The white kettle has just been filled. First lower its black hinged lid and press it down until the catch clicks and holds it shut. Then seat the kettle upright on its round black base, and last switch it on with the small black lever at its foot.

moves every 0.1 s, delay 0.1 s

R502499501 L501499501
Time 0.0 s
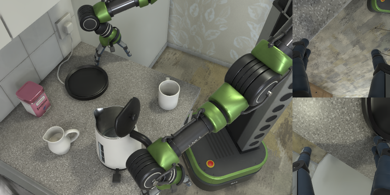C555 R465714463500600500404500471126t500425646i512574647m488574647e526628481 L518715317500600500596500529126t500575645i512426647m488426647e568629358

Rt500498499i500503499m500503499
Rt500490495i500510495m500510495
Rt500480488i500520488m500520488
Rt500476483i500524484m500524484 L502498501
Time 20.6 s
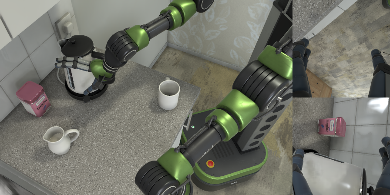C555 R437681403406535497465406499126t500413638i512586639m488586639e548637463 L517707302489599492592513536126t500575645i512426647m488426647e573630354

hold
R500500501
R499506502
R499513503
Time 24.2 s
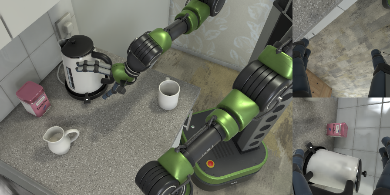C555 R456678396406535497465406499126t500412638i512586639m488586639e558642464 L517707302489599492592513536126t500575645i512426647m488426647e573630354

done
